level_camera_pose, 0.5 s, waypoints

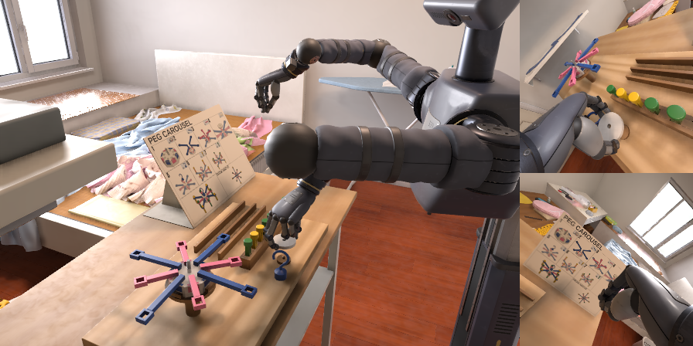R 14 339 1240, -13 99 4, -93 -14 35, 0, tips 14 39 123, 21 48 125, 4 50 125, -12 51 122, -28 53 109. L 58 556 833, 0 100 0, 83 0 56, 49, tips 15 -14 124, 23 -79 125, 6 -77 125, -10 -40 60, -21 -40 55. Base. Camera 1486, 0 41 91, 100 0 0
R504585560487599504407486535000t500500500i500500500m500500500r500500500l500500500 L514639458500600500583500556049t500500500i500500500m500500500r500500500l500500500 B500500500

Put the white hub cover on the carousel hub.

Rt501504499i500502500r500501500 L506610451500600500585500552035t500486498i499507499m500508498r500499498l500499498
